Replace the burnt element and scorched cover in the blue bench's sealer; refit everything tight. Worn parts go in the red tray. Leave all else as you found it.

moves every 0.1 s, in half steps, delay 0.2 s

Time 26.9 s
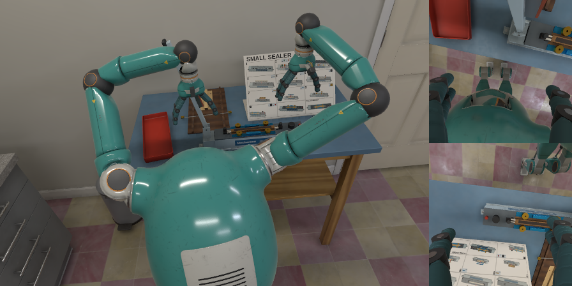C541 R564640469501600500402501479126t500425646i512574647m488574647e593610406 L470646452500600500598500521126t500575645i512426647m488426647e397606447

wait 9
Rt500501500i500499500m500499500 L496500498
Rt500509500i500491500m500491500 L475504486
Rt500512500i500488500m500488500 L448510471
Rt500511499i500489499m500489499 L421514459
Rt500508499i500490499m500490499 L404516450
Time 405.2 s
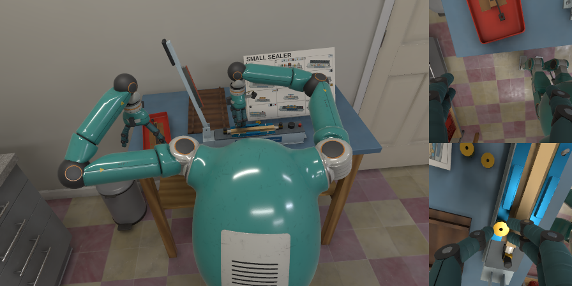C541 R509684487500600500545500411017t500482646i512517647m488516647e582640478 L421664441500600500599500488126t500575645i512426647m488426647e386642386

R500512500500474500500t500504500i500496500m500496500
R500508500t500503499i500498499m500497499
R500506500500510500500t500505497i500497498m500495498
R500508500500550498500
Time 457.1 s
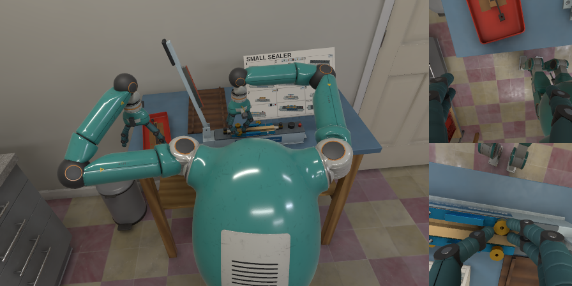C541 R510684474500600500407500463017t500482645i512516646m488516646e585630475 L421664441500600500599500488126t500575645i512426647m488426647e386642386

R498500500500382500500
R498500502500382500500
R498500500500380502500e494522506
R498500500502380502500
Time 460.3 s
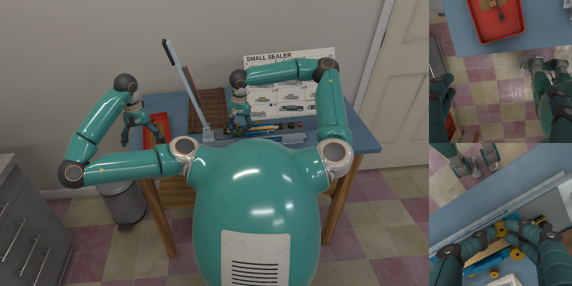C541 R510685473500600500415500552010t500486644i512513645m488514645e585622472 L421664441500600500599500488126t500575645i512426647m488426647e386642386

R498502502500622500500e495466480
R498504502500622500500
R500502502498622500500m500498500e493464478
R500502502498622500500i500499500
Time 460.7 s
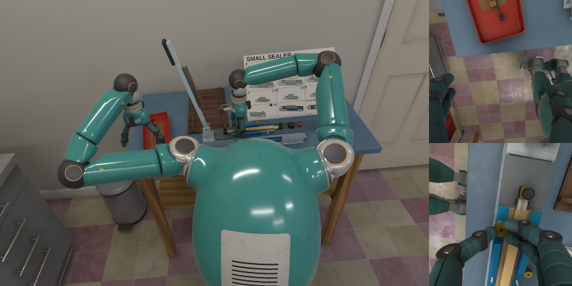C541 R510685473500600500486500599010t500486644i512512645m488513645e584615468 L421664441500600500599500488126t500575645i512426647m488426647e386642386

R498504502498622498500t500503499
R498504500498612498500e484466475
R498504500500570500500
R500504500500528500500
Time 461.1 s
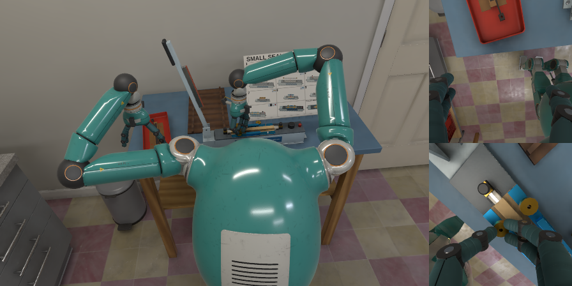C541 R510685474500600499560500580009t500487644i512512645m488513646e582607463 L421664441500600500599500488126t500575645i512426647m488426647e386641386

Ri500498500
hold
R500502500
R500498500t500499500i500501500m500499500
R500494500500492500500t500496501i500504500m500503500e509516511
R502494498500450500500t500493502i500506501m500505501e520550535
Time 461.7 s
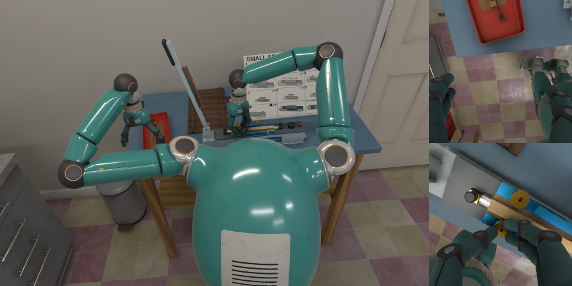C541 R510685474500600500582500557008t500488644i512512646m488513646e581604461 L421664441500600500599500488126t500575645i512426647m488426647e386642386

R502498500502406500500
R502500502502386502500t500496501
R500500500502382502500
R502500500500382500500
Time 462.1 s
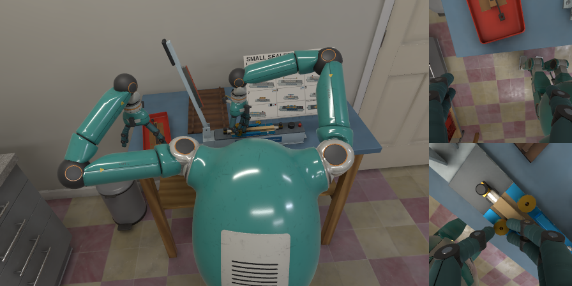C541 R510684473500600499566500575016t500483645i512516646m488516646e584612466 L421664441500600500599500488126t500575645i512426647m488426647e386642386

R502500500500380500500t500501500m500499500e503530516
R500500500500382502500t500505499i500497499m500496499
R500500500502382502500t500502500i500498500m500498500
R502502502502382502500t500506498i500495499m500495499e501530514
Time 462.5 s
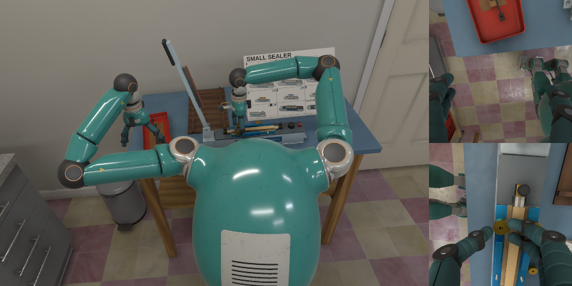C541 R510684474500600500472501596020t500481646i512518647m488518647e585620471 L421664441500600500599500488126t500575645i512426647m488426647e386642386

R502502502502382500500t500499500i500499500m500501500
R500500500502380500500m500501500
R498502500500380500500e497526510
R500500502500382502500
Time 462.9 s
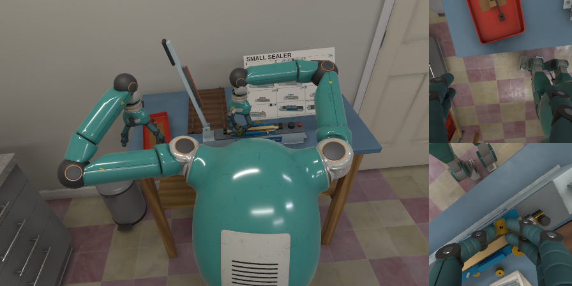C541 R510684474500600500413500550012t500485645i512515646m488514646e586627474 L421664441500600500599500488126t500575645i512426647m488426647e386641386

R500500502500390502500
R500506500500430500500t500503499i500498499m500497499
R498510500t500502500i500498500m500497500
R500508500500496500500t500504501i500497501m500496501
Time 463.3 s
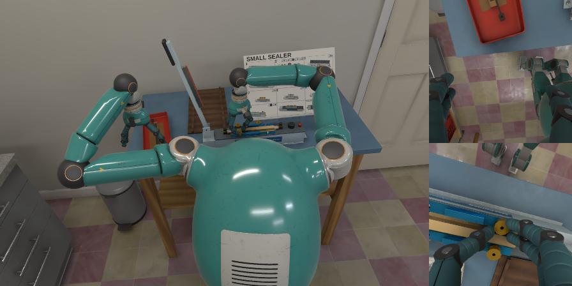C541 R510684474500600500410500456015t500483645i512515646m488516646e585633476 L421664441500600500599500488126t500575645i512426647m488426647e386642386

R500506500t500501500i500499500m500499500
Rt500503498i500499499m500499499
R500506500500510498500t500506498i500496499m500496499
R502506500500550498500m500496499e502482494
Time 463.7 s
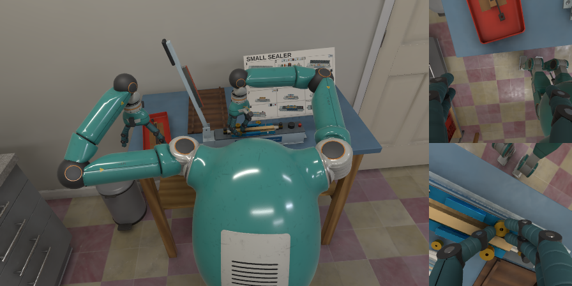C541 R510685474500600500416500446011t500485646i512513646m488513647e585635477 L421664441500600500599500488126t500575645i512426647m488426647e386642386

R502506500500594498500
R502508500500616498500
R502508500500620498500
R500508500498622498500e503472490
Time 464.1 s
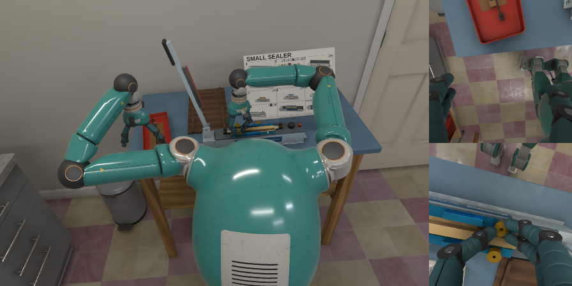C541 R510685474500600500403500478009t500487645i512513646m488513646e585632476 L421664441500600500599500488126t500575645i512426647m488426647e386642386

R500508502498614498500
R502508502500572498500
R502510500500528500500
Rt500503499i500496499m500496499
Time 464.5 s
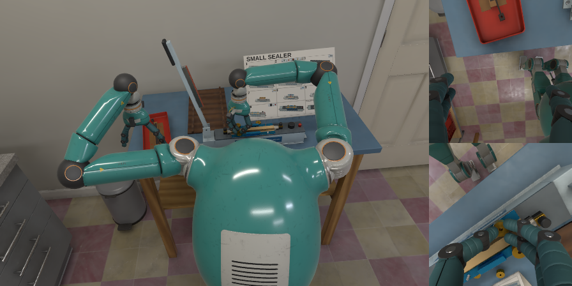C541 R510685474500600500419500559006t500489644i512512646m488512646e585626473 L421664441500600500599500488126t500575645i512426647m488426647e386641386

hold
R500508500500510500500t500504498i500494498m500495498
R500508500498552498500
R500508500498588498500t500506498i500493498m500494498
